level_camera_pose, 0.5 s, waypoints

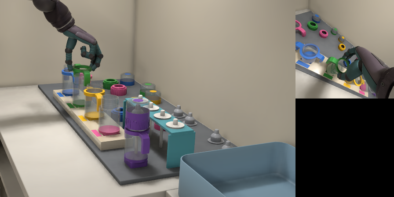R -185 353 1479, 0 100 0, 91 0 41, 54, tips 15 9 125, 24 78 125, 6 78 126, -10 40 60, -21 40 54. Base. Camera 1315, 1 29 96, 100 -4 0
R454588620500600500591500541054t500500500i500500500m500500500r500500500l500500500 B500500500

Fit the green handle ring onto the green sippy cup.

R454590620500600500591500541039t501515499i499493499m500492498r500501496l500500497
